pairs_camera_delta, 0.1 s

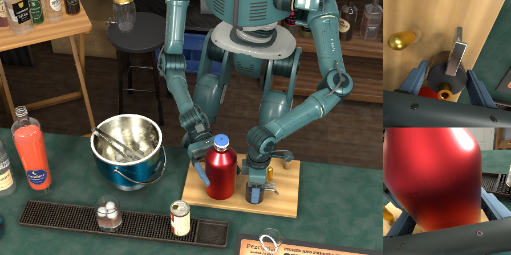R 89 140 1837, 43 79 -44, -90 31 -31, 90. L 186 183 1844, 0 72 70, -11 69 -71, 63. Base. Camera 1467, -1 -72 -70

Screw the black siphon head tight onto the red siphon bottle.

R: rotation rx=+0.2 ry=+0.2 rz=-0.1 grip=-6 | L: grip=-35
